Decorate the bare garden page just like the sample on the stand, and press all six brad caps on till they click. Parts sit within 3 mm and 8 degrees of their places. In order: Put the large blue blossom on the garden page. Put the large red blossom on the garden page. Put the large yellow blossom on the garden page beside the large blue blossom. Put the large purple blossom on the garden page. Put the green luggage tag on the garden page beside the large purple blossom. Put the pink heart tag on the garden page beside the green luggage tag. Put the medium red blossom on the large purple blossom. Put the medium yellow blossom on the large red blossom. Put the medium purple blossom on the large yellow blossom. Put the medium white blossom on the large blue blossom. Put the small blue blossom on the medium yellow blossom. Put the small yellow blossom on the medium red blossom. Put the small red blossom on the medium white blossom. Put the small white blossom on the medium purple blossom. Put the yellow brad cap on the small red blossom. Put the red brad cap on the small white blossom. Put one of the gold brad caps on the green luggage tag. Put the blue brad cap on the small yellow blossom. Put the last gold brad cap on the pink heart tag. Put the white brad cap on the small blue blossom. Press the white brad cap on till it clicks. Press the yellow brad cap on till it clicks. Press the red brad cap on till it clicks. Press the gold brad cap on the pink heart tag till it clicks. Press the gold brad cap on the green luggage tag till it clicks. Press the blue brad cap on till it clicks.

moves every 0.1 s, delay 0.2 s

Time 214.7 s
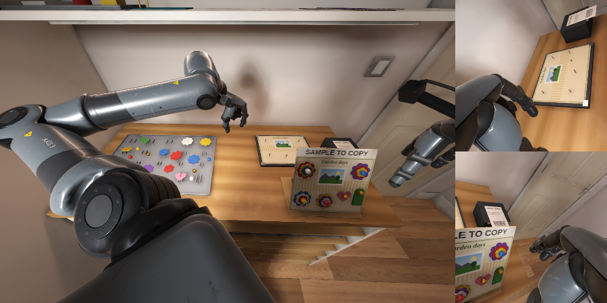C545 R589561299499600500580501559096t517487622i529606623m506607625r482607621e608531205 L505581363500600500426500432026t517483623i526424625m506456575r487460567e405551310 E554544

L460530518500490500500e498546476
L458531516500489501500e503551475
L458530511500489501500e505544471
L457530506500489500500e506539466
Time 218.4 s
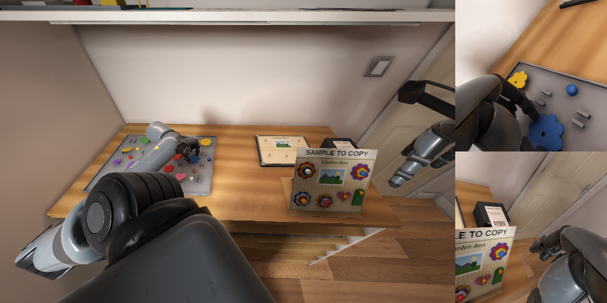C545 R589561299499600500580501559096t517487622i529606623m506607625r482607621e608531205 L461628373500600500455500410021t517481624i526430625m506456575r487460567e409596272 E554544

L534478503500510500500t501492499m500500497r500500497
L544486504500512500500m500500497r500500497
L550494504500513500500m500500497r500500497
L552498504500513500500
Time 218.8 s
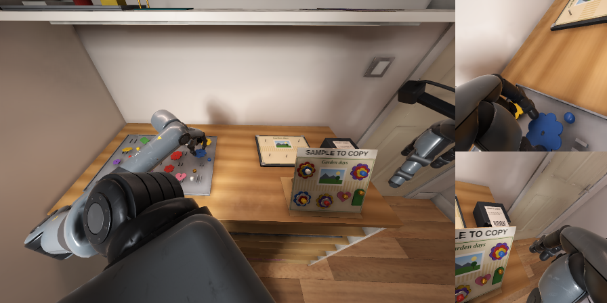C545 R589561299499600500580501559096t517487622i529606623m506607625r482607621e609531205 L471618374500600500445500416021t516480623i526429625m506456571r487460563e408594280 E554544

L552499503500513499500m500500497r500500497
L552500503500514499500
L553500503500514499500
L553500503500513499500m500500497r500499498
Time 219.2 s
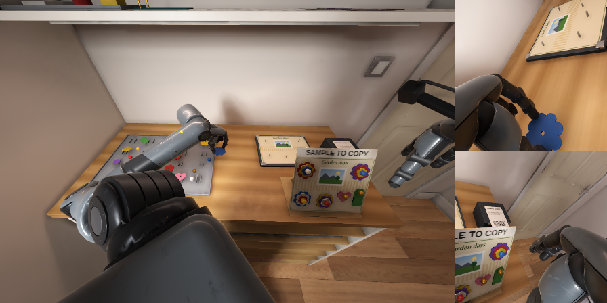C545 R589561299499600500580501559096t517487622i529606623m506607625r482607621e608531205 L494618375499600500430500429021t516480624i526429625m506456567r487460560e412594297 E554544

L552500503500513499500
L552499503500513499500
L553499502500513499500m500499499r500499499
L554500502500514499500
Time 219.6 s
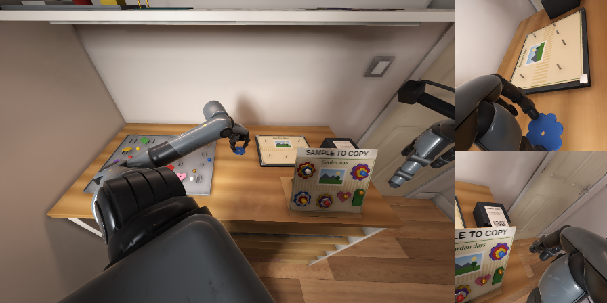C545 R589561299499600500580501559096t517487622i529606623m506607625r482607621e608531205 L516618376499600500417499445021t516480624i526429625m506456564r487459558e421593315 E554544

L553501502500514498500
L552501502500513498500
L547503501500512499500
L536507501500509499500
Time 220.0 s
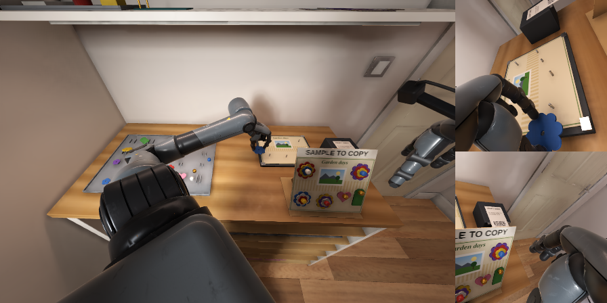C545 R589561299499600500580501559096t517487622i529606623m506607625r482607621e608531205 L539618378499600500407499462021t516480624i526429625m506455563r487458557e436591330 E554544

L524510500501506499500
L512507499
L503502499500501499500
hold
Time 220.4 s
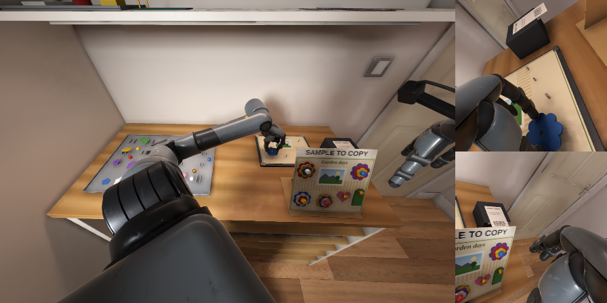C545 R589561299499600500580501559096t517487622i529606623m506607625r482607621e608531205 L552621378499600500404499474021t516480624i526429625m506455563r487458557e449591337 E554544

L500500500500500499500
hold
hold
L495501497503499500500
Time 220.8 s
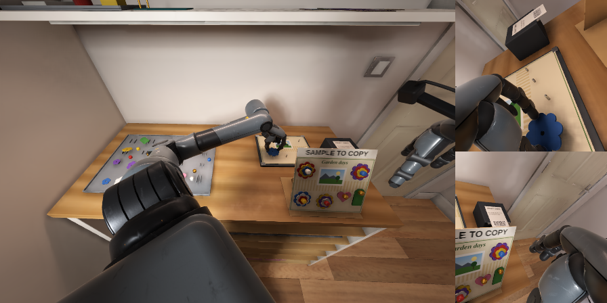C545 R589561299499600500580501559096t517487622i529606623m506607625r482607621e608531205 L553621378500600500403500474021t516480624i526429625m506455563r487458557e449592337 E554544

L490502495505498501500
L492501496504498501500
hold
hold
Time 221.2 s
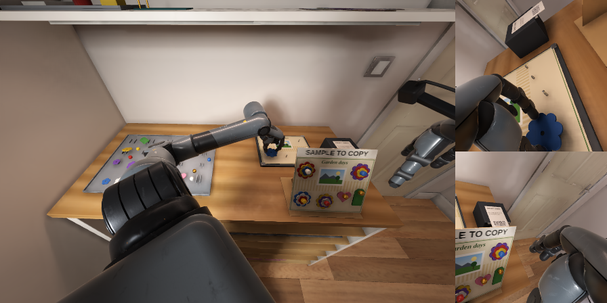C545 R589561299499600500580501559096t517487622i529606623m506607625r482607621e608531205 L550622377499600505404501472021t516480624i526429625m506455563r487458557e447592335 E554544

L500501500
hold
L499501499
L500503499
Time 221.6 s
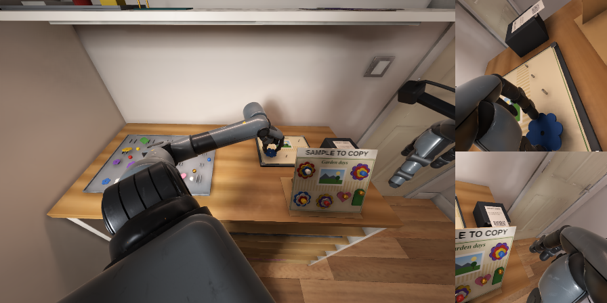C545 R589561299499600500580501559096t517487622i529606623m506607625r482607621e608531205 L550622377499600505404501472021t516480624i526429625m506455563r487458557e446592335 E554544

L500504500
L500503500
L500503500
L500503500
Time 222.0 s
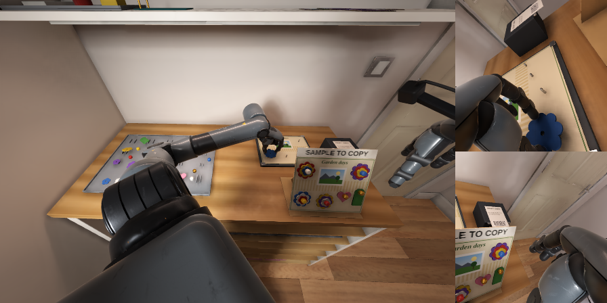C545 R589561299499600500580501559096t517487622i529606623m506607625r482607621e608531205 L550623377499600505404501472021t516480624i526429625m506455563r487458557e446592335 E554544

L500502500
L500501500
hold
hold
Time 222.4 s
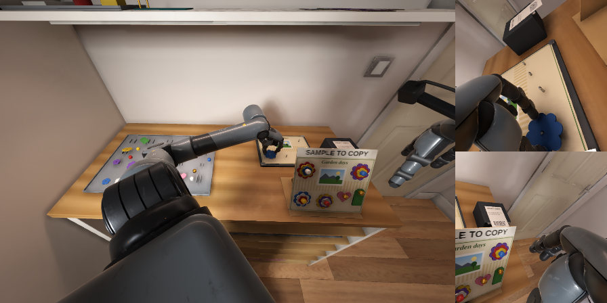C545 R589561299499600500580501559096t517487622i529606623m506607625r482607621e608531205 L550624377499600505404501472021t516480624i526429625m506455563r487458557e446593335 E554544

L500502500
L500505500
L500507500
L500507500
hold
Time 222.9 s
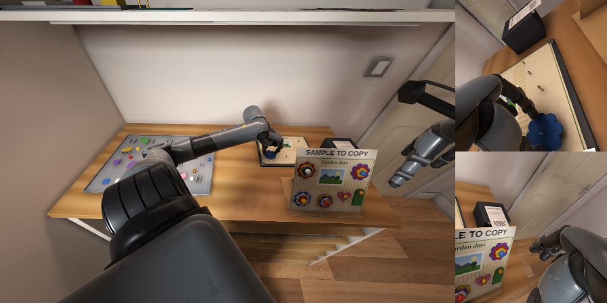C545 R589561299499600500580501559096t517487622i529606623m506607625r482607621e608531205 L550625377499600505404501472021t516480624i526429625m506455563r487458557e446593334 E554544

hold
Lr500499500
Lt502495499i500504499m500501503r500500502
Lt501500500i500499500m500500506r500501505
Lt501503500i500496500m500502508r500503507
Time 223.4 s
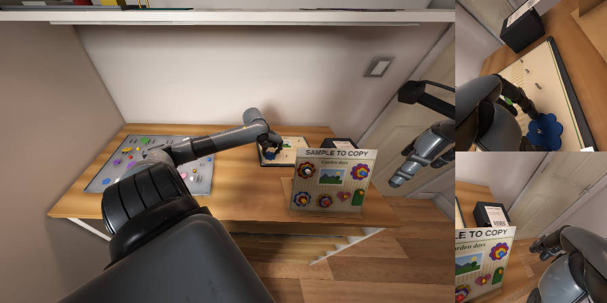C545 R589561299499600500580501559096t517487622i529606623m506607625r482607621e608531205 L550627377499600505404501472021t516480624i526429625m506455563r487458557e446594334 E554544

Lt501504500i501495500m500501508r500502507
L500501500t501504500i501494500m500500506r500501505
Lt500504500
Lt500503500i500499500
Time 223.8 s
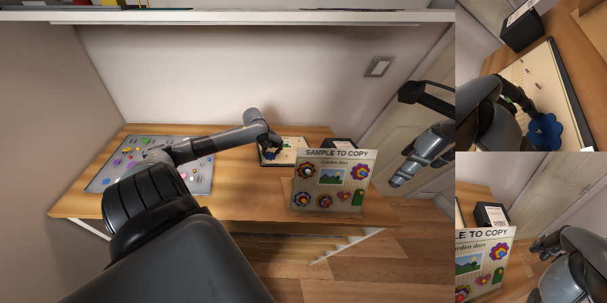C545 R589561299499600500580501559096t517487622i529606623m506607625r482607621e609531205 L550627377499600505404501472023t517481623i526426625m506457572r487460564e446594334 E554544

Li500501500
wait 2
L500497500
L498494500
L492488500500498499500t500500501
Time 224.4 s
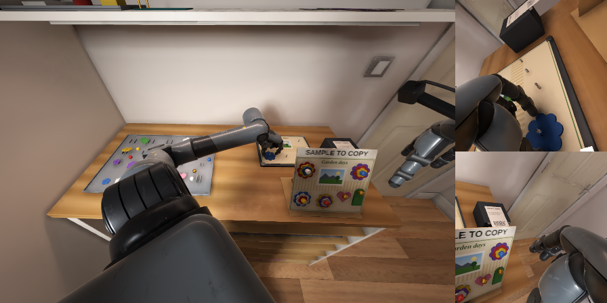C545 R589561299499600500580501559096t517487622i529606623m506607625r482607621e608531205 L550627377499600505404501472027t517484623i526423625m506456575r487460566e446594334 E554544

L484485500500495499500t500499500
L471487500499490499500
L459491499499486498500
L451496499498483498500
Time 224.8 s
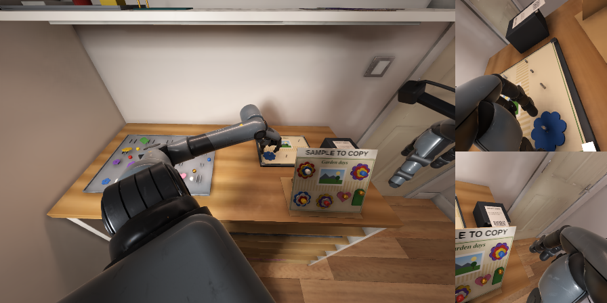C545 R589561299499600500580501559096t517487622i529606623m506607625r482607621e608531205 L546623377500600505405501469028t517485624i526424625m506456575r487460566e442592333 E554544

L449499500498482499500
L450500500498482499500
L450500499499482499500
L450500499499482498500
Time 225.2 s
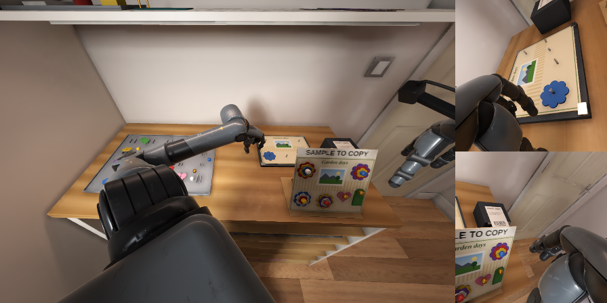C545 R590561299499600500580501559096t517487622i529606623m506607625r482607621e609531205 L527620377502600503415504447027t517484623i526424625m506456575r487460566e427593322 E554544

L449500499498482498500
L449501499498482499500
L449501499498482499500
L450501499498482499500
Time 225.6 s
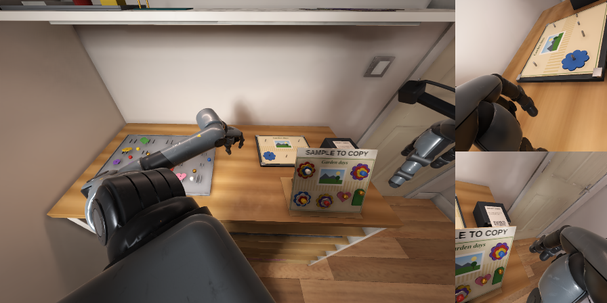C545 R589561299499600500580501559096t517487622i529606623m506607625r482607621e608531205 L506620376506600502433505426027t517484623i526424625m506456575r487460566e416595305 E554544

L450501498499482499500
L450501498499483498500
L450500498498483498500
L450500498498482498500
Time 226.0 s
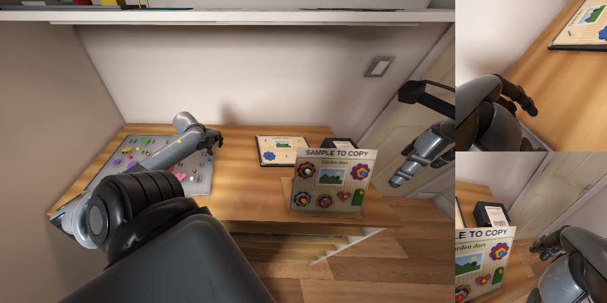C545 R589561299499600500580501559096t517487622i529606623m506607625r482607621e608531205 L484620376508600501455505411027t517484623i526424625m506456575r487460566e410596288 E554544

L450500499498482499500
L451500499498483499500
L451501498499483498500
L452502497499483498500e511512481
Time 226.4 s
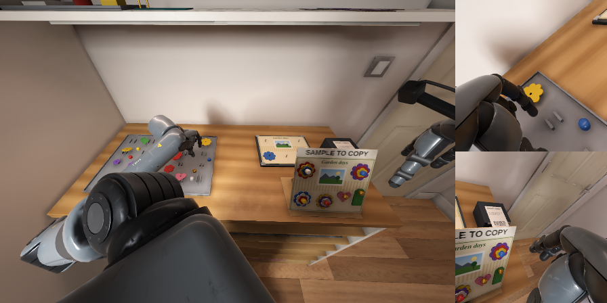C545 R589561299499600500580501559096t517487622i529606623m506607625r482607621e608531205 L462620375511599501480504402027t517484623i526424625m506456575r487460566e409596273 E554544

L455502497498483499500e512514486
L463504498498486499500e507507490
L472506499499490499500
L484505500
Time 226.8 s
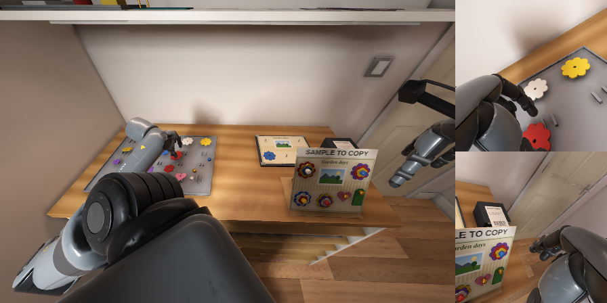C545 R589561299499600500580501559096t517487622i529606623m506607625r482607621e609531205 L442621375514599502506502400027t517484623i526424625m506456575r487460566e412599265 E554544

hold
hold
hold
hold
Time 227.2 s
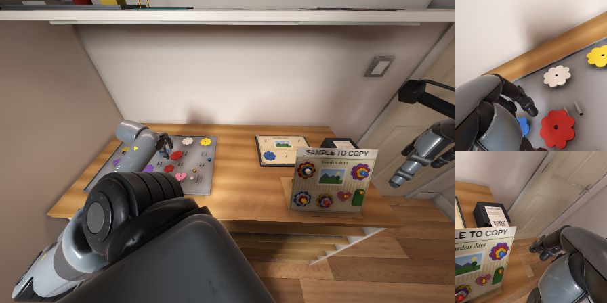C545 R589561299499600500580501559096t517487622i529606623m506607625r482607621e609531205 L434622375515599503515501401027t517484623i526424625m506456575r487460566e413600263 E554544

L506505503
L510510506501500499500
L510512506
L508512504501500499500
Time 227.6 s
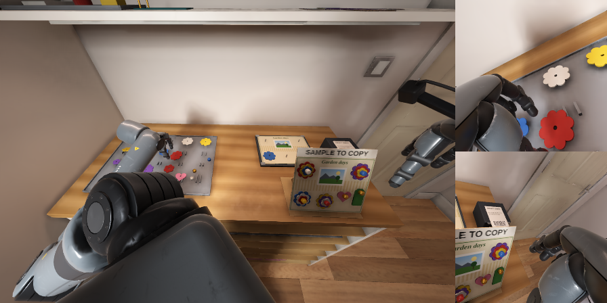C545 R589561299499600500580501559096t517487622i529606623m506607625r482607621e609531205 L435623375515599503515501401027t517484623i526424625m506456575r487460566e413600263 E554544

L504509502
L502507500
L500504500
L500502500
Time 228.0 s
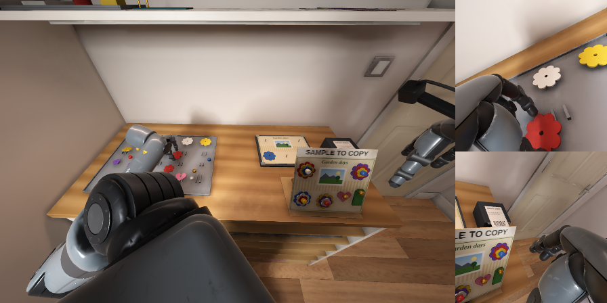C545 R589561299499600500580501559096t517487622i529606623m506607625r482607621e608531205 L438628377517599504515502401027t517484623i526424625m506456575r487460566e416603264 E554544

Lt500497500i500502500
Lt500493499i499506499m500500497r500499498
Lt500492499i499507499r500500497
Lt501492499i500507499m500500497r500500497
L500501500m500500497r500500497
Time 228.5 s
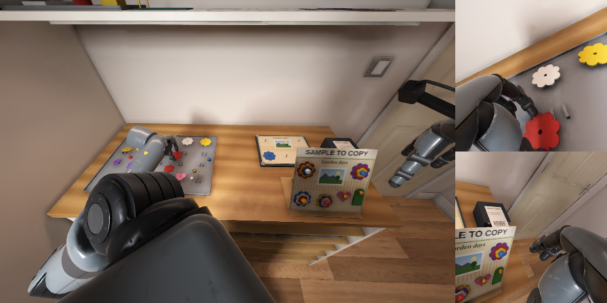C545 R589561299499600500580501559096t517487622i529606623m506607625r482607621e608531205 L438628378516599505515502401026t517483623i526425624m506456574r487460566e416603264 E554544

Lm500500497r500500497
Lm500500497r500500497
Lm500500497r500500497
Lm500500497
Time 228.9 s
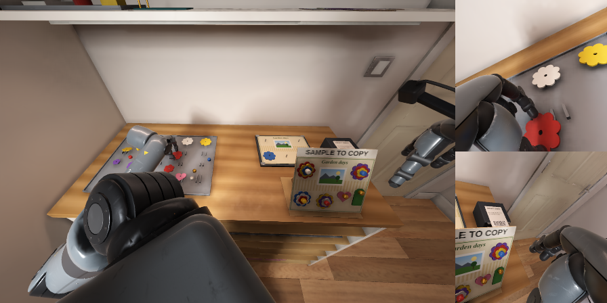C545 R589561299499600500580501559096t517487622i529606623m506607625r482607621e608531205 L438628378517599505515502401021t517479623i526427624m506456570r487460562e416603264 E554544

Lm500500497r500499498
hold
L499499499m500500497r500499498
L499495499
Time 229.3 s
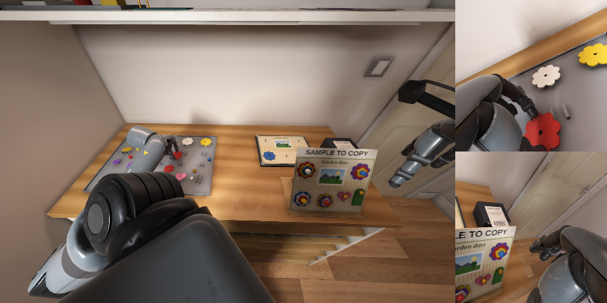C545 R589561299499600500580501559096t517487622i529606623m506607625r482607621e608531205 L438628378517599505515502401021t517479623i526427624m506456566r487459559e416603264 E554544

L502487501500501500500
L508480502500502500500m500499499r500499499
L521479505500505501500
L534481509500507502500
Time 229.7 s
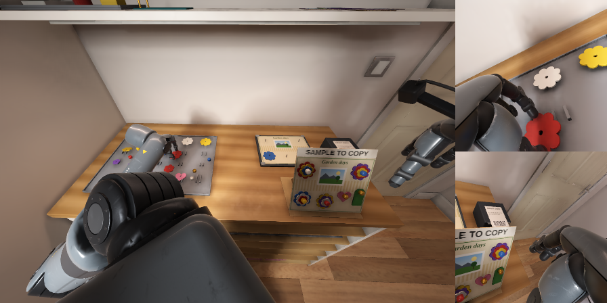C545 R589561299499600500580501559096t517487622i529606623m506607625r482607621e608531205 L438626378517599504514502401021t517479623i526427624m506456563r487458557e415603265 E554544

L544488512500509502500
L548495513500509502500
L550498512500509502500
L550499512500509502500e505500535
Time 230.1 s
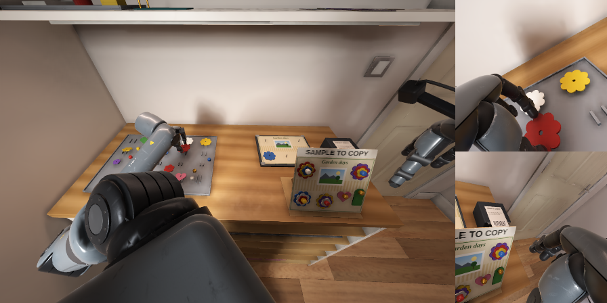C545 R589561299499600500580501559096t517487622i529606623m506607625r482607621e608531205 L452618381515599503505502400022t517479623i526427624m506455563r486458556e414602275 E554544

L550500512501510502500e507499536
L551500512501510501500e510500537
L550500512500509501500
L550500512500509502500
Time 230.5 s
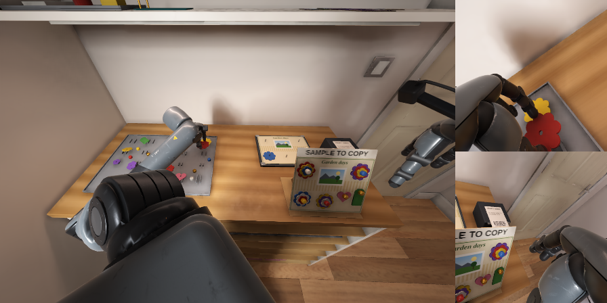C545 R589561299499600500580501559096t517487622i529606623m506607625r482607621e608531205 L473618386511599501490502400022t517479623i526427624m506455563r486458556e416602290 E554544

L550500512501510502500
L551500511501510501500
L551499511500510501500
L551499512500510501500
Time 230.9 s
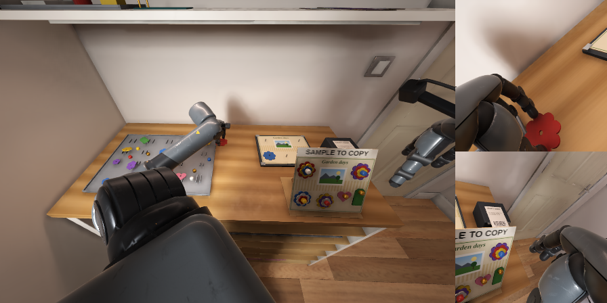C545 R589561299499600500580501559096t517487622i529606623m506607625r482607621e608531205 L495618391508600500477502403022t517479623i526427624m506455563r486458556e423602307 E554544

L551500512501510501500
L551500511501509502500
L551500510501509502500
L551500510500510501500
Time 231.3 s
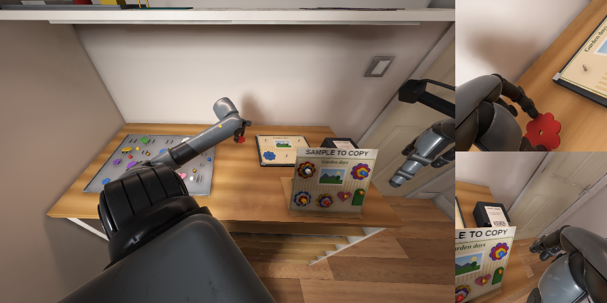C545 R589561299499600500580501559096t517487622i529606623m506607625r482607621e608531205 L517618396505600500462501407022t517479623i526427624m506455563r486458556e435600323 E554544

L548502510500510501500
L545504509501509501500
L534507506501506500500
L523509504500504499500
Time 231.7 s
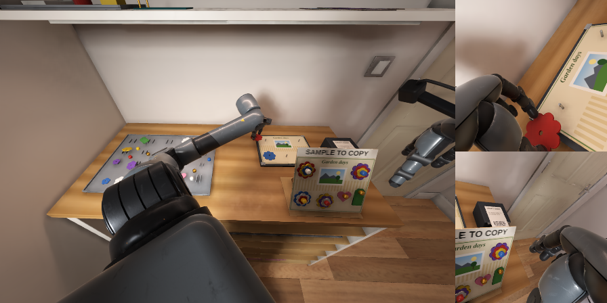C545 R589561299499600500580501559096t517487622i529606623m506607625r482607621e608531205 L538618401500600500450500413022t517479623i526427624m506455563r486458556e451597334 E554544

L511507501500502499500
hold
hold
L500500500
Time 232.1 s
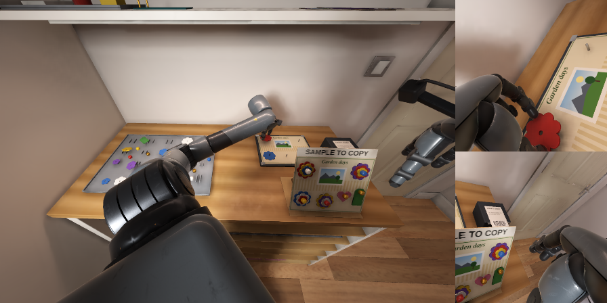C545 R589561299499600500580501559096t517487622i529606623m506607625r482607621e608531205 L548621403500600500445500417022t517479623i526427624m506455563r486458556e460596337 E554544

hold
L501501499502500501500
L501502498503500502500
L500503499502500502500
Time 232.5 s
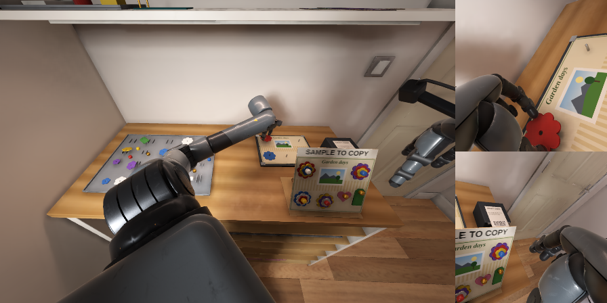C545 R589561299499600500580501559096t517487622i529606623m506607625r482607621e608531205 L549621403500600500445500417022t517479623i526427624m506455563r486458556e460597337 E554544

L500503500
L500504500
L500504500
hold
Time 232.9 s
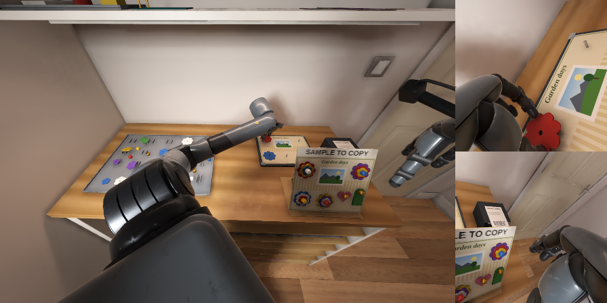C545 R589561299499600500580501559096t517487622i529606623m506607625r482607621e608531205 L549622403498600503445501417022t517479623i526427624m506455563r486458556e460597337 E554544

hold
hold
L500503499
L500506499
L500507500
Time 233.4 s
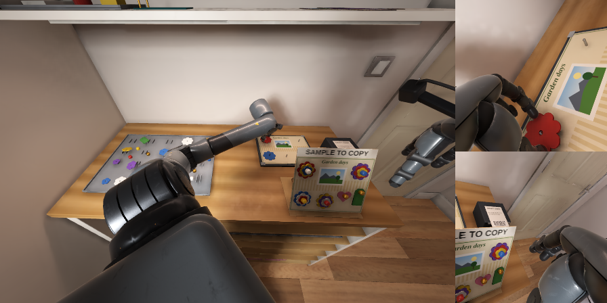C545 R589561299499600500580501559096t517487622i529606623m506607625r482607621e608531205 L549623403498600503445501417022t517479623i526427624m506455563r486458556e460597336 E554544

L500506500
L500504500
hold
hold
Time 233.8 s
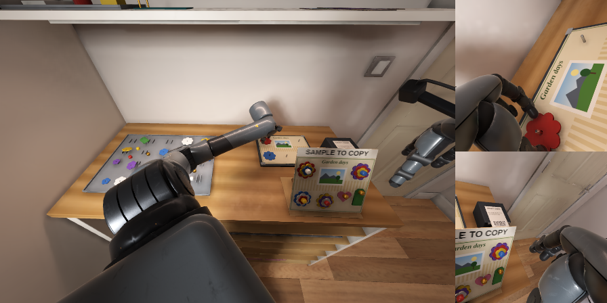C545 R589561299499600500580501559096t517487622i529606623m506607625r482607621e608531205 L549626403498600503445501417022t517479623i526427624m506455563r486458556e460598336 E554544

Li500504500m500500501r500500501
Lt501500500i500501500m500501505r500501504
Lt500504501i500497501m500501510r500501505
Lt500505501i500496501m500500508r500503507
Li501495500m500500506r500502507
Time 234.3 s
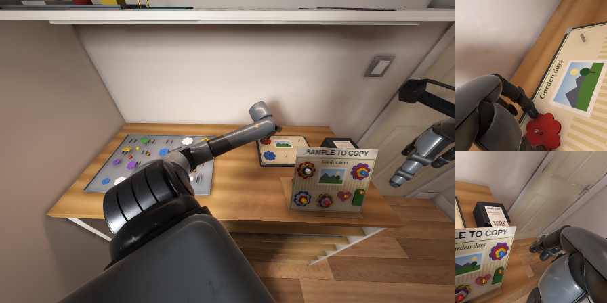C545 R589561299499600500580501559096t517487622i529606623m506607625r482607621e608531205 L549626403498600503445502417021t517480623i526427624m506456566r487458559e460598336 E554544

Lt500503500i500495500m500500504r500500505
hold
Li500500501m500500501
Li500501500
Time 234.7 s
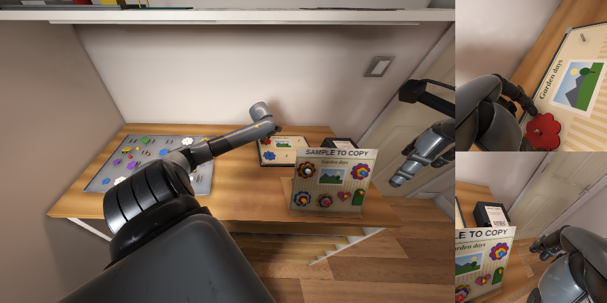C545 R589561299499600500580501559096t517487622i529606623m506607625r482607621e608531205 L549626403498600503445501417028t517484624i526422625m506456574r487460566e460598336 E554544

hold
L499499500
L500496500
L496490500
L490483500
